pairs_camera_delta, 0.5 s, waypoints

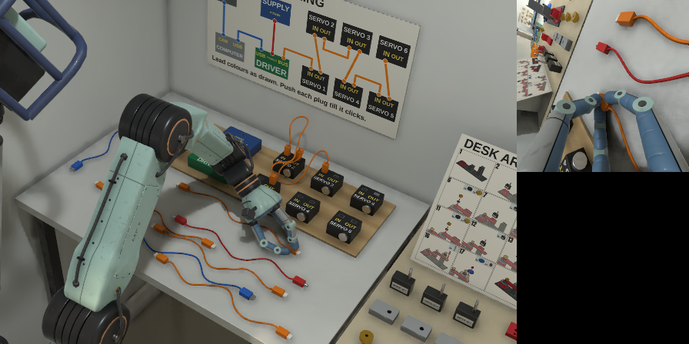R 71 164 1592, 58 81 0, -51 37 78, 10, tips 0 -11 147, 14 3 145, -14 2 145. Base. Camera 1152, 5 -77 -64

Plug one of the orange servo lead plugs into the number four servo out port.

position x=+0 y=+8 z=+6 rotation rx=+0.0 ry=-0.2 rz=+0.2 grip=+14 thumb thumb_x=+0 thumb_y=+27 thumb_z=-20 index index_x=-33 index_y=-14 index_z=-25 middle middle_x=+32 middle_y=-13 middle_z=-24 | base forward=+0 left=+0 turn_left=+0.0
